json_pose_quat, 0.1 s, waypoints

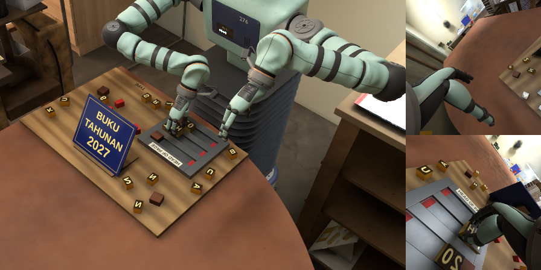R 386 23 808, -11 0 -99, 99 0 -11, 25, tips 13 21 104, 17 59 105, 3 59 105. L 485 279 1070, 0 0 -100, -100 0 0, 81, tips 13 10 103, 18 -89 104, 3 -90 105. Base. Camera 1137 648 1771, -58 -41 -71, -64 76 9
{"right": {"position": [0.386, 0.023, 0.808], "rotation": [0.038, -0.707, -0.705, 0.038], "gripper": 0.025, "thumb": [0.013, 0.021, 0.104], "index": [0.017, 0.059, 0.105], "middle": [0.003, 0.059, 0.105]}, "left": {"position": [0.485, 0.279, 1.070], "rotation": [0.001, 0.708, -0.707, 0.000], "gripper": 0.081, "thumb": [0.013, 0.010, 0.103], "index": [0.018, -0.089, 0.104], "middle": [0.003, -0.090, 0.105]}, "base": [0.000, 0.000, 0.000]}

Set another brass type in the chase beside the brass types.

{"right": {"position": [0.386, 0.022, 0.803], "rotation": [0.038, -0.707, -0.705, 0.037], "gripper": 0.011, "thumb": [0.014, 0.035, 0.101], "index": [0.017, 0.050, 0.103], "middle": [0.004, 0.054, 0.104]}, "left": {"position": [0.485, 0.278, 1.070]}, "base": [0.000, 0.001, 0.000]}
